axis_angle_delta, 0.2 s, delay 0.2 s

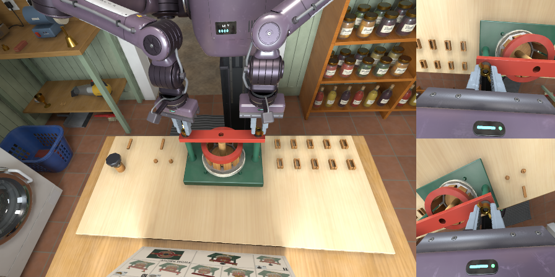R 402 -164 204, -1 0 -100, -31 -95 0, 19. L 404 60 204, 0 0 -100, -4 -100 0, 19. Base. Camera 832 -1 728, -60 -13 -79, -7 99 -11

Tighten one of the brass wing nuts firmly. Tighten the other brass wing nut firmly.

right position: 0.0 0.0 -0.1; rotation: -0.01 -0.01 -1.00 51.6; gripper: 0.0
left position: -0.1 0.0 -0.1; rotation: 0.00 0.00 -1.00 51.4; gripper: 0.0
base: 0.0 0.0 0.0
